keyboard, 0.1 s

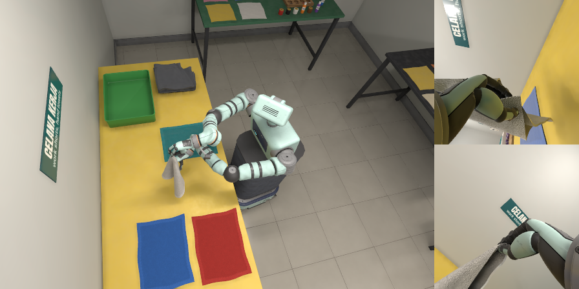R -113 1065 542, -60 79 -16, -76 -62 -20, 0, tips 14 36 104, 18 42 105, 3 40 105. L -111 1359 588, -9 72 -68, 79 47 39, 21, tips 13 -23 104, 17 -56 105, 4 -56 105. Base. Camera 1532, 8 87 49, 100 -9 0

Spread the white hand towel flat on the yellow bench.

L> x21 thumb 2 -17 -9 index -1 12 -5 middle 0 8 -3
